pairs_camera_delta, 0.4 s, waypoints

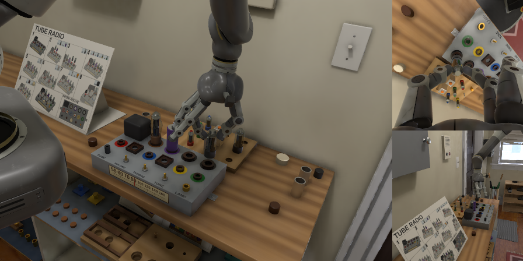R 43 5 860, -12 85 51, -99 -5 -15, 23, tips 0 -24 175, 30 106 171, 0 22 178, -30 95 176. Base. Camera 610, 7 -85 -52

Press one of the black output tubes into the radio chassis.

position x=-3 y=+11 z=+5 rotation rx=+0.1 ry=-0.2 rz=+0.0 grip=-15 thumb thumb_x=+0 thumb_y=+17 thumb_z=-6 index index_x=+0 index_y=+2 index_z=-2 middle middle_x=+0 middle_y=-25 middle_z=-11 ring ring_x=+0 ring_y=+0 ring_z=+0 | base forward=+0 left=+0 turn_left=+0.0
